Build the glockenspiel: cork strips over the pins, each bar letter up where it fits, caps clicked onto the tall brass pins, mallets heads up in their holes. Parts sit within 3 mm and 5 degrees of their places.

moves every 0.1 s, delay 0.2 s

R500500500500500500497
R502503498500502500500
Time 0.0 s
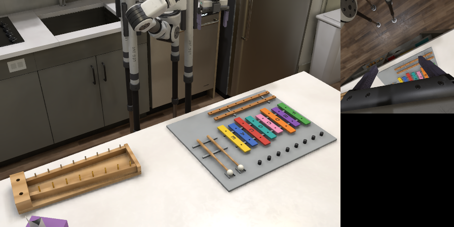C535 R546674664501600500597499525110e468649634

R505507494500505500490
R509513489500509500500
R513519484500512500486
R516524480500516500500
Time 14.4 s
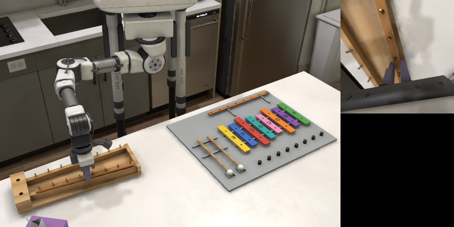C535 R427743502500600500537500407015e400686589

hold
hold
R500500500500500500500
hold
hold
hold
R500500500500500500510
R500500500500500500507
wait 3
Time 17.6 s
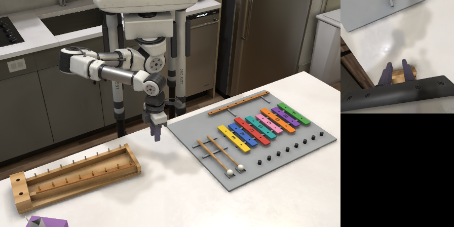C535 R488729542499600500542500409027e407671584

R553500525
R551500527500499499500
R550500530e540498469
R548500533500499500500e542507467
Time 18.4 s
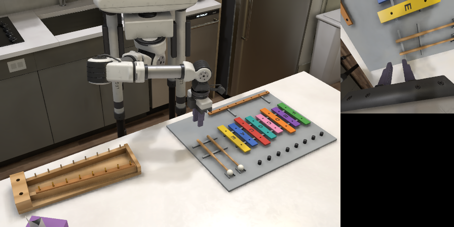C535 R529729565499600500544500410027e437667558

R544501538500499500500e558509480
R543501539501499500500
R541500541500499500500
R539499544500498499500e560499497
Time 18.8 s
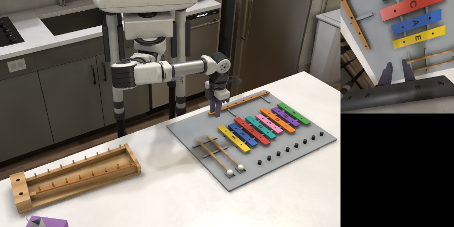C535 R547730580499600500546500411027e460667549

R537500545e561511497
R535500546e560509502
R533500548500499500500
R531499549
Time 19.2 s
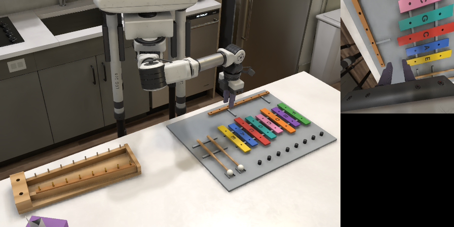C535 R562729597499600500547501412027e484667547

R529500549500499499500
R526503545501499499500
R523507539
R518515530
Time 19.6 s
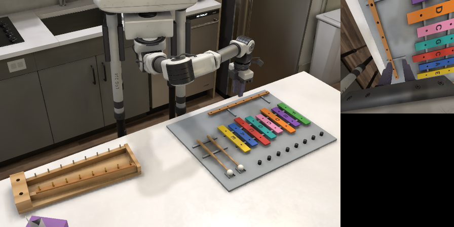C535 R574729617499600500548501412027e508666553

R512522520500499499500
R506524510
R502521504
R500516500
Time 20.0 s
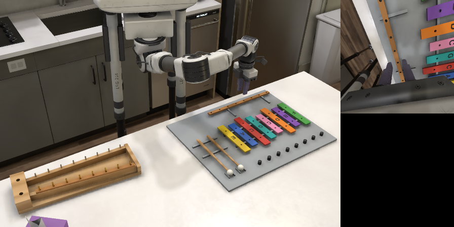C535 R581736628499600501549501413027e522667559

R500511499
hold
R500502500
R500500500
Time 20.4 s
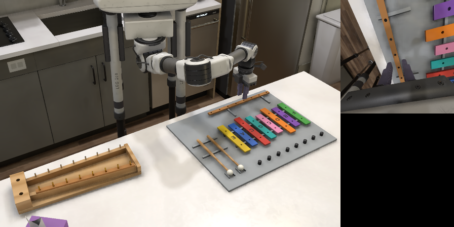C535 R581742628500600501549501413027e524670559

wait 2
R497505500500499500500
R495511499499499500500
R496516499499499500500
R498515500
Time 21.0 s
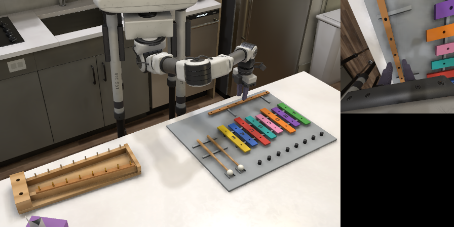C535 R580743629500600501550501413027e524671559

R499512500
R499509500
R500506500
R500504500
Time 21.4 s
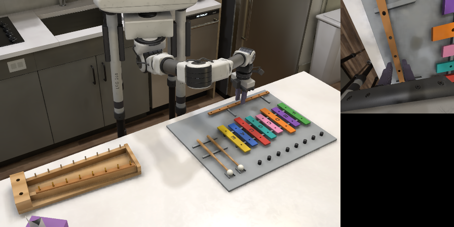C535 R579749628500600500550500414027e525673559

hold
R500501500
R500500500500500500482
hold
R500500500
hold
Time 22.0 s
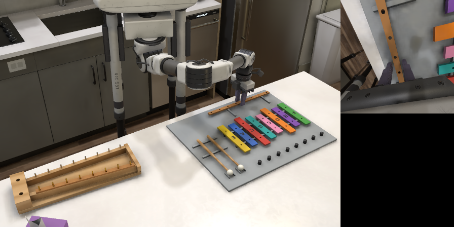C535 R579750628500600500550500414027e525674559

hold
hold
R500499500
R500493500
R500485500
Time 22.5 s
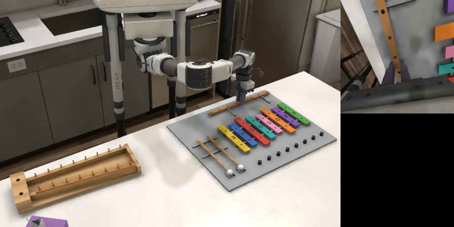C535 R579750628500600500550500414015e525674559

R500481500
R500482500
R500487500
R500491500
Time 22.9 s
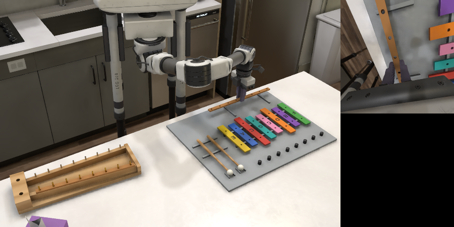C535 R579745628500600500550500414015e524671559

hold
hold
hold
R500491500
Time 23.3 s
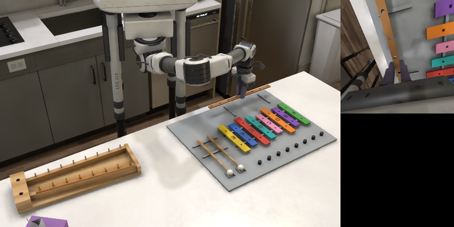C535 R579742628500600500550500414015e523669559

R498481497
R493472488
R487471477
R479478464
R473489454
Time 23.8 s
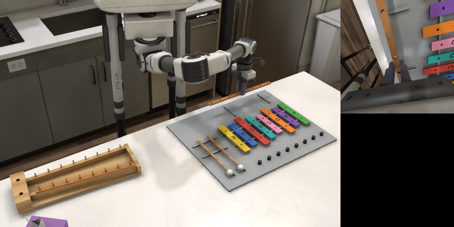C535 R578735627500600500551500414015e520667558

R470498449
R469500449500501501500e443511481
R467500451
R465500452
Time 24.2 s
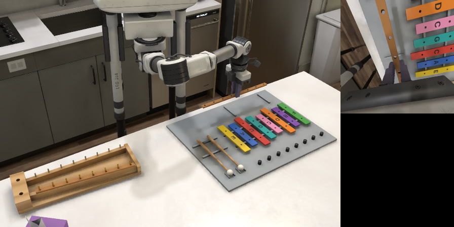C535 R569729610500600500550500414015e500665551

R462501454
R460500456
R458500458
R457500459
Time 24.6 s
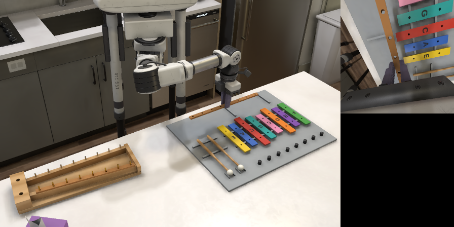C535 R555729590500600500550500413015e476670546

R455500461
R455500461501501501500
R455500462
R454500462
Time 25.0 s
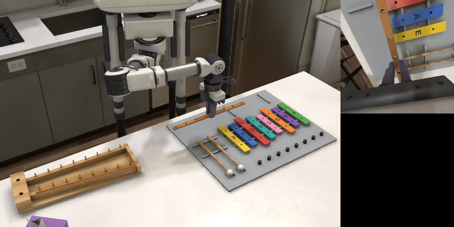C535 R538729573501600499550499413015e451674549

R452500464e451516525
R450500467
R448500472
R446500476
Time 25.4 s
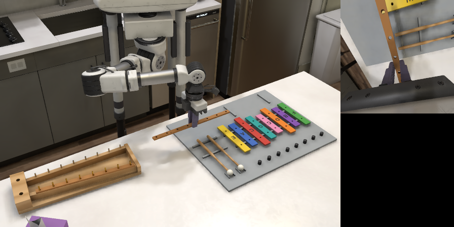C535 R519729558500600500549500413015e429680559

R444500482e458495543
R443500487500501500500e461491547
R441500492
R441500495
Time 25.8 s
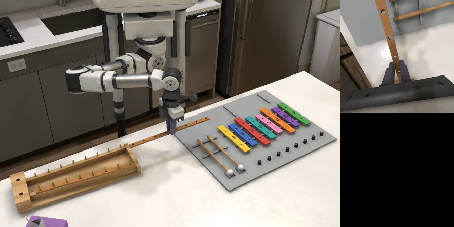C535 R498729548500600500549500413015e412684573

R441500495e473499549
R441500493e478490549
R441500490
R442500487500501500500
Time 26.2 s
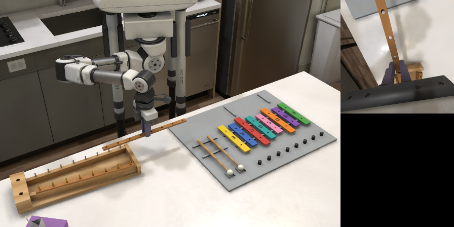C535 R474729545501600499548499412015e398684593

R444500483
R445500480
R446500477
R448500474
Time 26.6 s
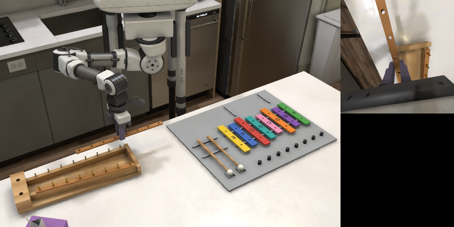C535 R450729540501600499548499412015e392684608

R452500475
R457501477500501501500
R464505480
R472511484
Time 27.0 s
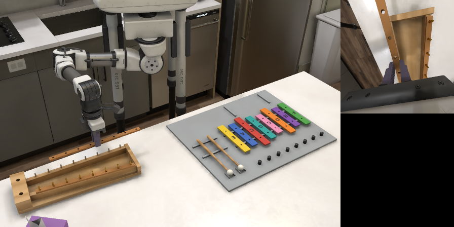C535 R430729531501600499548499412015e391686611

R482516489
R490517494
R496514497
R499510499
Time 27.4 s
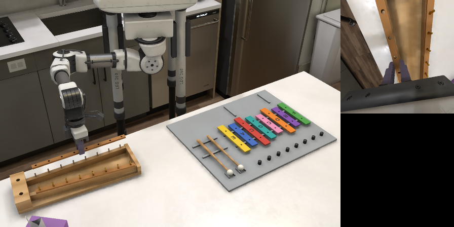C535 R417733524500600500547499412015e391688610

R500505500
hold
hold
R500500500
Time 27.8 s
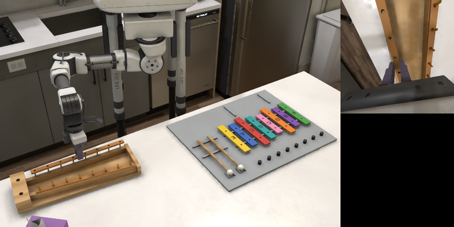C535 R416738523500600499547499412015e391690610

hold
R500501500
R499501500500500499500
R499503500
R499504499
R500506500
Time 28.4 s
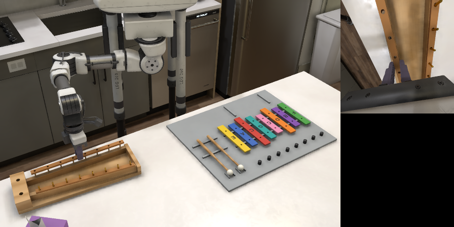C535 R416738523501600499547499412015e391690610

R500506500
R500506500
R500506500
R500506500
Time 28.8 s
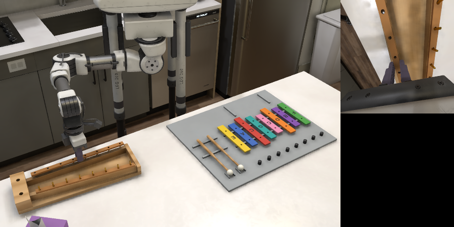C535 R416740523501600499547499412015e391691610

R500506500
R500506500
R500505500
R500503500
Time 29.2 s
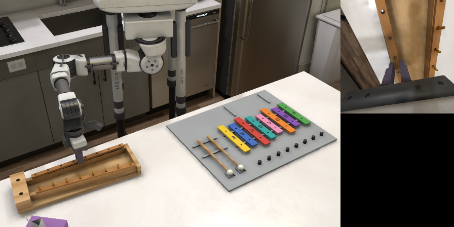C535 R416743523501600499547499412015e391692610

hold
hold
R500501500500500500510
R500501500500500500507
hold
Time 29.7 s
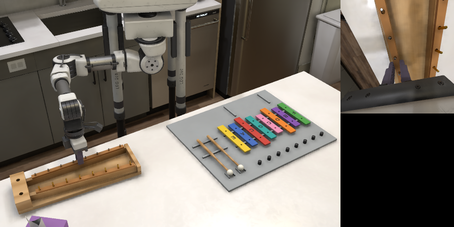C535 R416744523501600499547499412015e391693610

hold
R501495500
R502486500
R507475502500502500500
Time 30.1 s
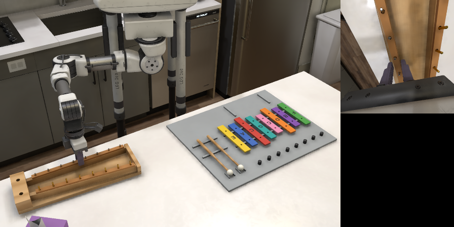C535 R416744523501600499547499412022e391693610

R516467505500505500503
R530468509500508500506
R545479514500511500500
R554490517500514500510
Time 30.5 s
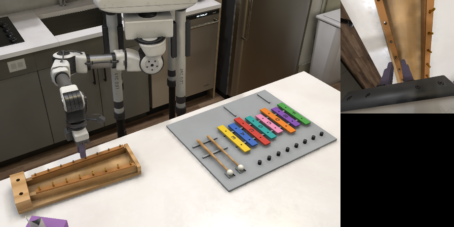C535 R420733524501600499543499410022e391688610

R557497518500515500500
R557499518501515500504
R557500518501515500500
R557500518500515500504
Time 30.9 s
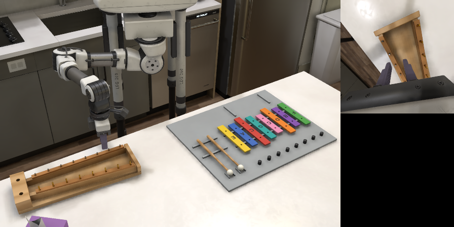C535 R442729531500600499525499403036e392683607

R558500518500515500500
R558500517500515499500
R558500516500515499500
R557500516500515499500
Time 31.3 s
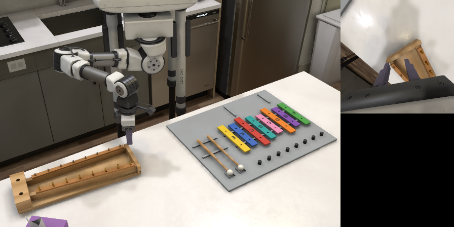C535 R465729539499600500505500400040e396679599

R558500517500515500500
R558500517500515500503
R558500516500515500500
R558500515500515499500e538488462
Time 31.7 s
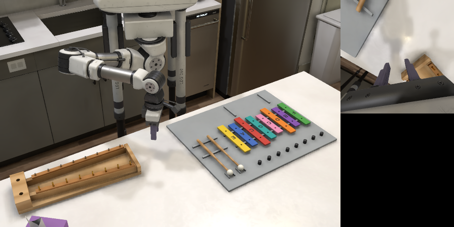C535 R488729545499600500484500401040e405673585

R558500515500515499500
R558500516500515499500e545497462
R558500517500515499500e549503462
R558500517500515499500e552501466
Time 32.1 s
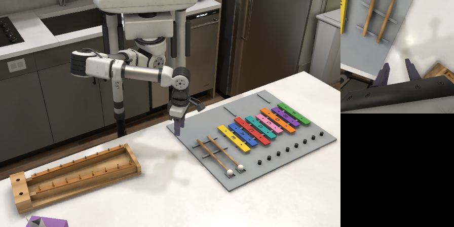C535 R511729552500600501464501407043e420667570

R558500517500515500500e555495471
R557500519499515500500e558504472
R557500519499515499500e558505477
R557500520500515499500e559501483
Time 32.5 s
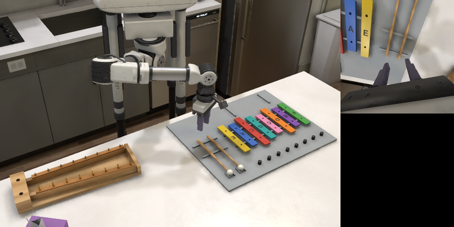C535 R534729559500600501445501416043e442666556

R557500520500515499500
R557500521500515499500
R556500520499515499500e560508494
R554501519500515499500e557514496
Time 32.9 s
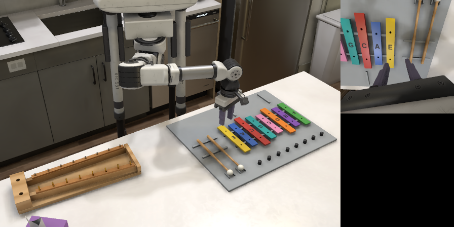C535 R557729567500600501429501429043e466666548

R549505518500513499500
R540511514500511499500
R527520510499507499500
R515526505500504499500
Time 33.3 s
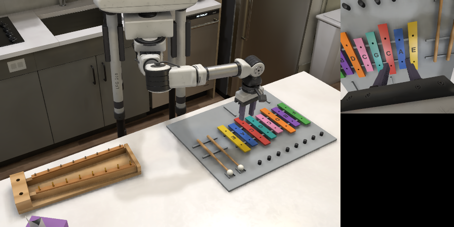C535 R578731575501600501417501444043e489669547

R506525502
R502520500500501500500
R500513500
R500507500
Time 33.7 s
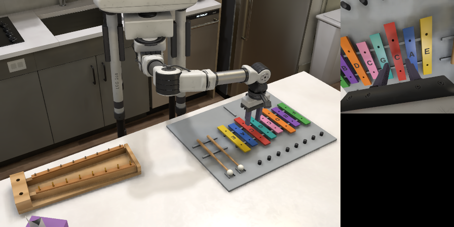C535 R584740577501600502414502449043e498673548

R500503500
hold
hold
hold
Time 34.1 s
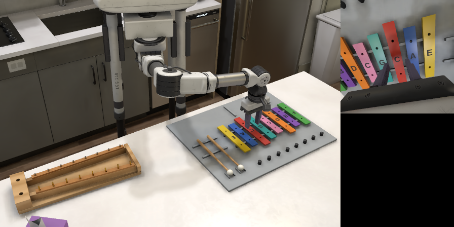C535 R584743577501600501414502449043e498674547

R500506499499500500492
R501512497499500501500
R501516498499500501500
R501515498
R500513499
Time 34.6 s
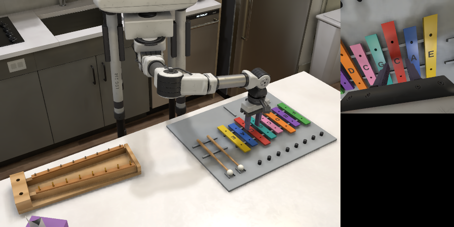C535 R584746576500600500414500449043e499675547

R500509500
R500506500
R500504500
hold
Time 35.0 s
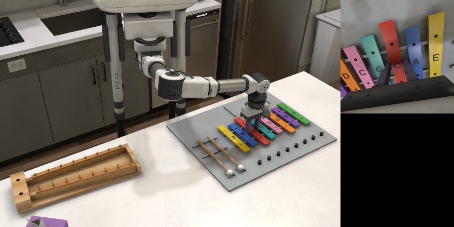C535 R584751576500600500414500449035e500677547

hold
R500500500500500500484
hold
hold
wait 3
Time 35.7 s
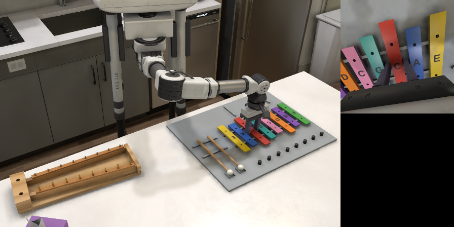C535 R584751576500600500414500449035e500678547

R500499500
R500493500
R500485500
R500481500
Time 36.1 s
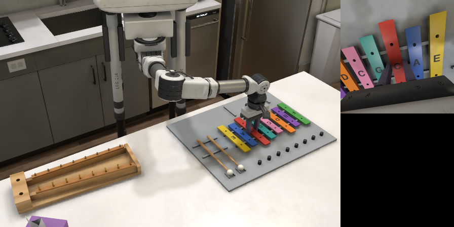C535 R584751576500600500414500449029e500678547

R500481500
R500486500
R500490500
hold
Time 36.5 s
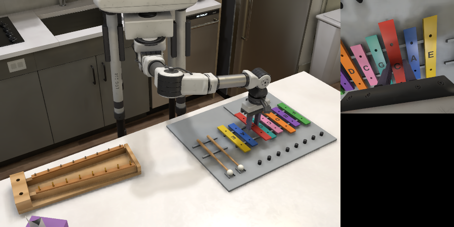C535 R584744576500600500414500449029e499675548

hold
hold
R499491500
R497481499
R488470495500501500500
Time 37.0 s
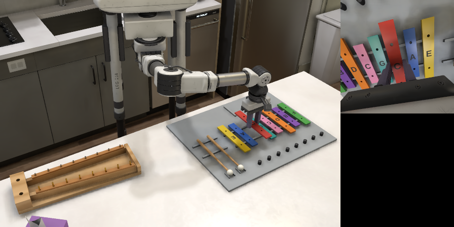C535 R584743576500600500414500449029e499673548

R476467492
R460475486
R450487482e446496496
R444496479501501501500e440502497
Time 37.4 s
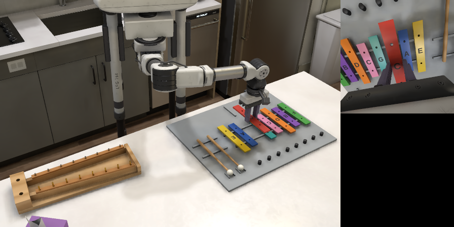C535 R580733574501600500413500450029e493668548

R443499479e439504501
R443500480500501501500
R443501480500501500500
R443500480500502500500
